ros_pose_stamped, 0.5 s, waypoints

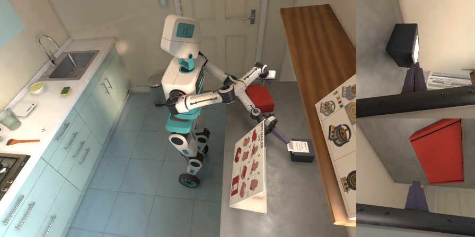R 574 198 200, 29 49 -82, -95 23 -20, 0. L 702 -198 84, 76 -63 -17, 23 3 97, 0. Base. Camera 495 -1097 1279, -31 60 -73, 94 29 -17
right_pose: {position: {x: 0.5736, y: 0.1982, z: 0.1999}, orientation: {x: -0.612, y: 0.732, z: 0.101, w: 0.281}}
right_gripper: {position: 0.0000}
left_pose: {position: {x: 0.7017, y: -0.1982, z: 0.0836}, orientation: {x: 0.660, y: 0.383, z: 0.225, w: 0.606}}
left_gripper: {position: 0.0003}
base: {forward: 0.0000, left: 0.0000, turn_left: 0.000}

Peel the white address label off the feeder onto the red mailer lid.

right_pose: {position: {x: 0.5738, y: 0.1981, z: 0.1996}, orientation: {x: -0.612, y: 0.732, z: 0.101, w: 0.281}}
left_pose: {position: {x: 0.7033, y: -0.1987, z: 0.1222}, orientation: {x: 0.661, y: 0.385, z: 0.223, w: 0.604}}
left_gripper: {position: 0.0000}
